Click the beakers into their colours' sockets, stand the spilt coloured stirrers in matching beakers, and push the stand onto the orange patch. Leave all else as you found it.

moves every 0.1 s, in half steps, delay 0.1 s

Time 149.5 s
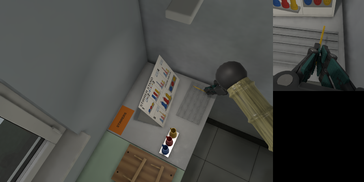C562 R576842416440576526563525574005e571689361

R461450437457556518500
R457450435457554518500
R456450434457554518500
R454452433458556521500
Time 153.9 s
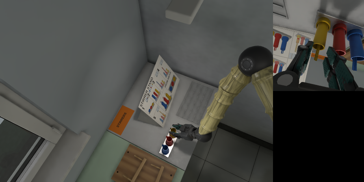C562 R517832346441574532453500412040e588681366

R506490497
R516478490
R529462484e524466497
R533448481504504502500e523456491
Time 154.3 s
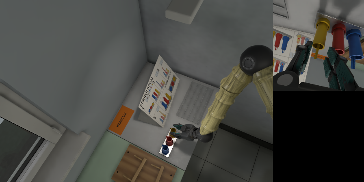C562 R519829345441574532453500412040e591677366

R495448493515522506500e462470473
R450460510528544508500e392494452
R419478516533558506500e344520432
R413496515536562505500e332542423
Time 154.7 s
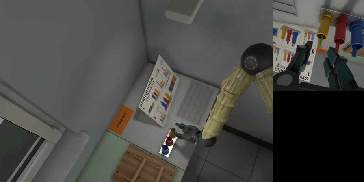C562 R516819345447567553435509424040e574674357

R414506514536564501500e338560417
R417516511536564496500e350576415
R417528511534564491500e365592413
R419538512534564486500
